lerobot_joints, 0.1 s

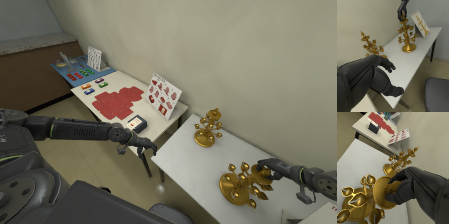R joints 93 86 -124 117 85 -28 -14, 406 -325 1039, -2 -2 -100, 75 66 -3, 20, tips 13 23 104, 20 56 106, 5 56 105, -8 35 48, -18 34 44. L joints 78 79 -118 126 95 -24 -14, 323 199 1024, -26 -22 -94, -64 77 0, 50, tips 13 -8 105, 20 -70 105, 5 -71 105, -8 -34 55, -18 -33 50. Torso joints 911. Base. Camera 129 27 1583, 66 22 -72, 32 -95 0
{"right_j1.pos": 93.2, "right_j2.pos": 86.4, "right_j3.pos": -123.6, "right_j4.pos": 116.7, "right_j5.pos": 84.6, "right_j6.pos": -28.0, "right_j7.pos": -14.5, "right_grip.pos": 25, "right_thumb_x.pos": 12.5, "right_thumb_y.pos": 23.0, "right_thumb_z.pos": 104.4, "right_index_x.pos": 20.2, "right_index_y.pos": 56.4, "right_index_z.pos": 105.7, "right_middle_x.pos": 5.3, "right_middle_y.pos": 55.6, "right_middle_z.pos": 104.9, "right_ring_x.pos": -8.2, "right_ring_y.pos": 34.6, "right_ring_z.pos": 48.0, "right_little_x.pos": -18.1, "right_little_y.pos": 33.8, "right_little_z.pos": 43.7, "left_j1.pos": 78.2, "left_j2.pos": 78.7, "left_j3.pos": -117.7, "left_j4.pos": 125.6, "left_j5.pos": 95.1, "left_j6.pos": -24.3, "left_j7.pos": -14.0, "left_grip.pos": 62, "left_thumb_x.pos": 13.0, "left_thumb_y.pos": -8.0, "left_thumb_z.pos": 104.7, "left_index_x.pos": 20.2, "left_index_y.pos": -70.2, "left_index_z.pos": 105.3, "left_middle_x.pos": 5.4, "left_middle_y.pos": -70.9, "left_middle_z.pos": 105.5, "left_ring_x.pos": -8.0, "left_ring_y.pos": -34.2, "left_ring_z.pos": 55.3, "left_little_x.pos": -17.6, "left_little_y.pos": -32.9, "left_little_z.pos": 49.9, "t1.pos": 910.9, "forward.pos": 0.0, "left.pos": 0.0, "turn_left.pos": 0.0}

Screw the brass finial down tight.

{"right_j1.pos": 89.7, "right_j2.pos": 87.3, "right_j3.pos": -122.5, "right_j4.pos": 125.4, "right_j5.pos": 39.8, "right_j6.pos": -34.3, "right_j7.pos": 47.7, "right_grip.pos": 7, "right_thumb_x.pos": 16.9, "right_thumb_y.pos": 38.3, "right_thumb_z.pos": 100.4, "right_index_x.pos": 18.1, "right_index_y.pos": 46.1, "right_index_z.pos": 102.8, "right_middle_x.pos": 5.2, "right_middle_y.pos": 48.7, "right_middle_z.pos": 102.5, "right_ring_x.pos": -8.3, "right_ring_y.pos": 34.9, "right_ring_z.pos": 47.4, "right_little_x.pos": -17.9, "right_little_y.pos": 34.0, "right_little_z.pos": 43.6, "left_j1.pos": 78.3, "left_j2.pos": 78.7, "left_j3.pos": -117.7, "left_j4.pos": 125.7, "left_j5.pos": 95.0, "left_j6.pos": -24.3, "left_j7.pos": -13.9, "left_grip.pos": 62, "left_thumb_x.pos": 13.1, "left_thumb_y.pos": -8.1, "left_thumb_z.pos": 104.7, "left_index_x.pos": 20.3, "left_index_y.pos": -70.4, "left_index_z.pos": 105.3, "left_middle_x.pos": 5.4, "left_middle_y.pos": -71.1, "left_middle_z.pos": 105.5, "left_ring_x.pos": -8.0, "left_ring_y.pos": -34.2, "left_ring_z.pos": 55.3, "left_little_x.pos": -17.5, "left_little_y.pos": -33.1, "left_little_z.pos": 49.9, "t1.pos": 910.7, "forward.pos": 0.0, "left.pos": 0.1, "turn_left.pos": 0.0}
